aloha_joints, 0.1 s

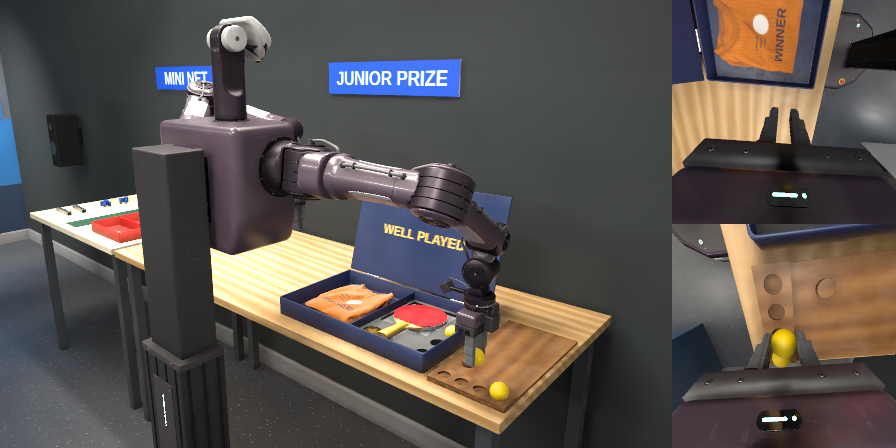R joints 82 89 -110 102 -62 -6 11, 342 -473 882, 0 0 -100, 100 0 0, 34. L joints 125 46 -125 124 -66 16 75, 399 168 1057, 0 -7 -100, -100 -1 0, 16. Torso joints 811. Base. Camera -671 -1018 1500, 69 67 -27, 69 -72 -1
[2.182, 0.796, -2.181, 2.170, -1.146, 0.272, 1.317, 0.14, 1.433, 1.552, -1.928, 1.781, -1.085, -0.102, 0.200, 0.31, 0.811, 0.000, 0.000, 0.000]

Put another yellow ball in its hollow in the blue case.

[2.182, 0.796, -2.181, 2.170, -1.146, 0.272, 1.318, 0.14, 1.434, 1.508, -1.911, 1.800, -1.108, -0.112, 0.263, 0.29, 0.811, 0.000, 0.000, 0.000]
